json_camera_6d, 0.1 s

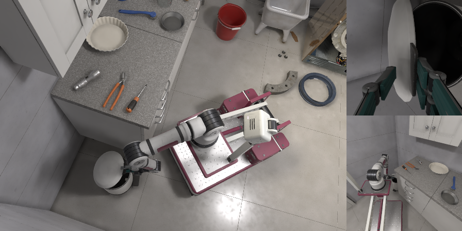R -311 340 1740, -83 16 54, 56 36 75, 33. Camera 2264, 9 -38 -92
{"arm": {"position": [-0.311, 0.340, 1.740], "rotation": [0.073, -0.921, 0.383, 0.559, 0.356, 0.749], "gripper": 0.033}}

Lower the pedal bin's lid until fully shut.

{"arm": {"position": [-0.293, 0.356, 1.775], "rotation": [0.072, -0.919, 0.387, 0.537, 0.362, 0.762], "gripper": 0.033}}
